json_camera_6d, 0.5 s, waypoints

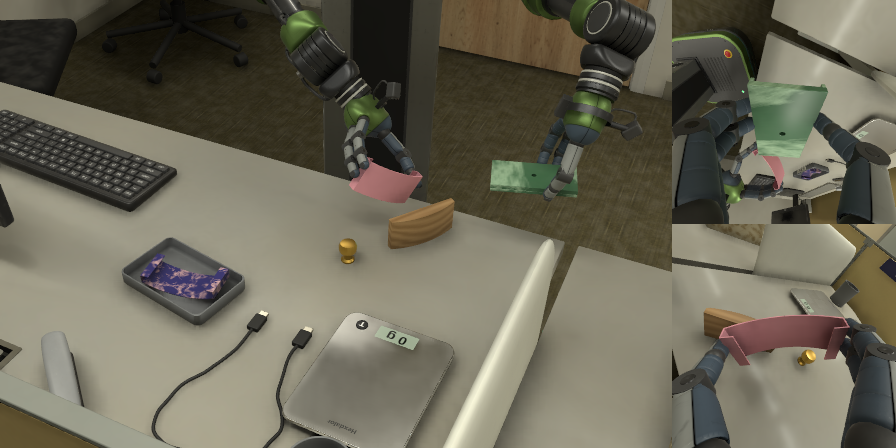R 83 -83 1386, 27 84 -47, -72 -14 -68, 119, tips 0 -68 146, 12 68 147, -12 67 148. L 325 -73 1296, -27 71 65, -19 62 -76, 59, tips 0 39 145, 12 -38 146, -12 -38 146. Base. Camera 907, 0 -78 -62
{"right": {"position": [0.083, -0.083, 1.386], "rotation": [0.639, -0.519, -0.568, -0.720, -0.143, -0.679], "gripper": 0.119, "thumb": [0.000, -0.068, 0.146], "index": [0.012, 0.068, 0.147], "middle": [-0.012, 0.067, 0.148]}, "left": {"position": [0.325, -0.073, 1.296], "rotation": [0.945, 0.325, 0.034, -0.186, 0.620, -0.762], "gripper": 0.059, "thumb": [0.000, 0.039, 0.145], "index": [0.012, -0.038, 0.146], "middle": [-0.012, -0.038, 0.146]}, "base": [0.000, 0.000, 0.000]}

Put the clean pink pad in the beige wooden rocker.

{"right": {"position": [0.119, -0.071, 1.373], "rotation": [0.143, -0.531, -0.835, -0.904, 0.273, -0.328], "gripper": 0.104, "thumb": [0.000, -0.057, 0.149], "index": [0.012, 0.058, 0.150], "middle": [-0.012, 0.059, 0.150]}, "left": {"position": [0.326, -0.073, 1.296], "rotation": [0.945, 0.326, 0.035, -0.186, 0.620, -0.763], "gripper": 0.044, "thumb": [0.000, 0.020, 0.142], "index": [0.012, -0.024, 0.144], "middle": [-0.012, -0.024, 0.144]}, "base": [0.000, 0.000, 0.000]}
